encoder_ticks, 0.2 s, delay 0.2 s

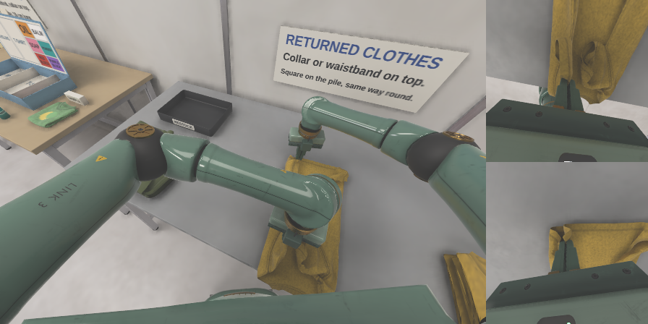R joints 73 31 -82 64 102 -93 73, 567 -252 48, -1 0 -100, -22 -98 1, 2. L joints 81 -13 -103 97 105 -99 114, 262 -129 101, -1 0 -100, -48 -88 0, 3. Torso joints 356. Base. Head -4 52. Camera 135 -5 585, 61 -4 -79, -7 -100 0
2877,2402,1111,2771,3207,993,2879,2,2974,1902,879,3149,3248,919,3345,3,356,0,0,2048,2002,2640

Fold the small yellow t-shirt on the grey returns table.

2856,2422,1123,2784,3191,1001,2715,0,2917,1833,853,3057,3202,943,3304,0,356,0,0,2048,2002,2640
